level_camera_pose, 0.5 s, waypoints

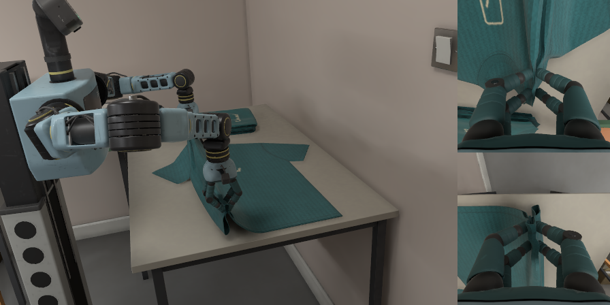R -62 550 980, 0 100 0, -97 0 -23, 1, tips 19 -10 129, 19 6 128, -19 8 129, -19 -9 129. L -197 549 1553, 0 100 0, -97 0 -23, 1, tips 19 10 128, 19 -7 128, -19 -9 129, -19 9 129. Base. Camera 643, -3 38 92, 100 9 0
R485637495500600500403500477001t500500500i500500500m500500500r500500500 L451637638500600500403500477001t500500500i500500500m500500500r500500500 B500500500

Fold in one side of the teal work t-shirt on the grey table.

R496628497500600500403500477000t500525484i500466473m500464472r500537471 L462627642500600500403500477000t500476485i500535473m500536472r500463472
